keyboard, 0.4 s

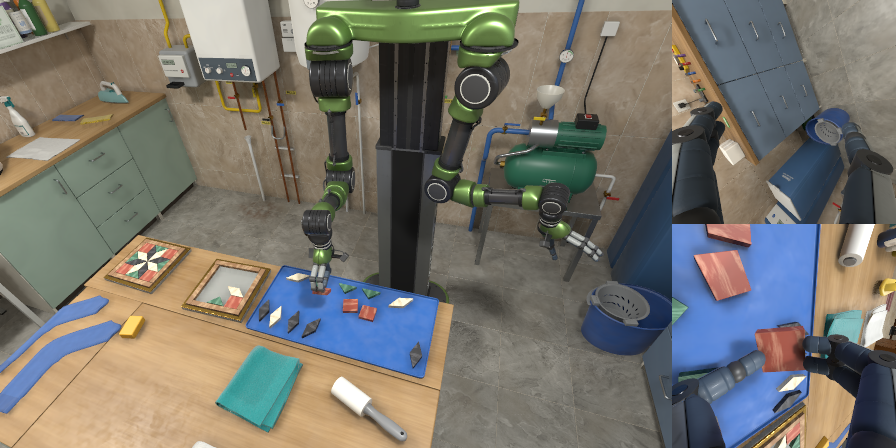R -128 927 770, -11 81 -58, -21 -59 -78, 36, tips 0 -27 129, 12 26 131, -12 26 131. L 687 922 848, 59 71 -38, -39 66 64, 126, tips 0 75 145, 12 -74 147, -12 -74 147. Base. Camera 1874, -6 65 76, 100 9 0

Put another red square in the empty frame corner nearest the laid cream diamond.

R> a63 f12 w34 i13 q21 j13 x15
